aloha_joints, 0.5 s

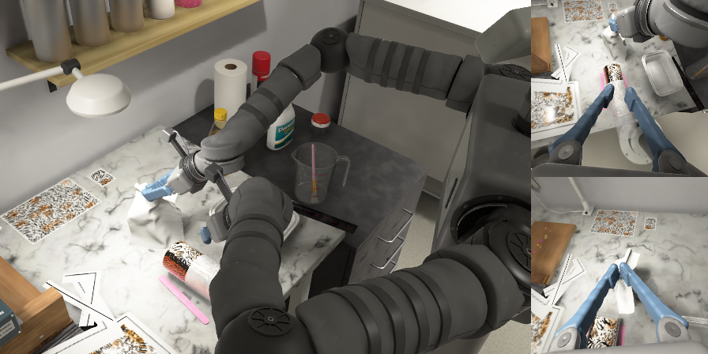R joints 92 9 -116 80 -154 67 76, 722 8 207, 72 2 -69, 2 -100 0, 1. L joints 112 54 -121 132 -135 51 -139, 501 129 287, 49 -38 -79, -61 -79 0, 22. Camera 201 778 1047, 23 -72 -65, -93 -35 6
[1.950, 0.935, -2.120, 2.305, -2.359, 0.897, -2.418, 0.18, 1.611, 0.151, -2.031, 1.399, -2.686, 1.176, 1.333, 0.01]

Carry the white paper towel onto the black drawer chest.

[1.950, 0.935, -2.120, 2.305, -2.358, 0.898, -2.418, 0.18, 1.554, 0.322, -2.023, 1.424, -2.679, 0.863, 1.206, 0.00]
